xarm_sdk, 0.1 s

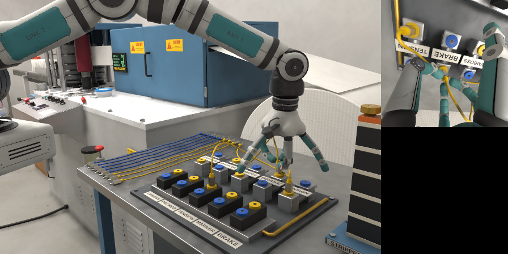R 477 -545 880, 5 7 -100, 84 54 8, 18, tips 0 -17 132, 103 -33 137, 11 14 132, -11 14 132, -103 -33 137. Base. Camera -289 -756 1189, 82 50 -26, 51 -86 -3
arm.set_servo_cartesian([477.2, -545.0, 879.5, 175.2, -1.6, 123.1])
arm.set_gripper_position(99)
arm.move_thumb(0.0, -16.8, 131.9)
arm.move_index(103.0, -33.3, 136.9)
arm.move_middle(10.6, 13.7, 132.4)
arm.move_ring(-10.9, 13.7, 131.9)
arm.move_little(-102.5, -33.1, 137.2)
base.move(0.0, 0.0, 0.0)

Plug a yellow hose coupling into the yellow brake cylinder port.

arm.set_servo_cartesian([476.5, -545.6, 882.3, 179.9, 0.1, 123.0])
arm.set_gripper_position(105)
arm.move_thumb(0.0, -17.1, 132.3)
arm.move_index(111.0, -36.3, 130.9)
arm.move_middle(10.3, 13.9, 132.7)
arm.move_ring(-10.7, 14.3, 132.8)
arm.move_little(-110.5, -36.2, 131.4)
base.move(-0.1, 0.2, 0.0)
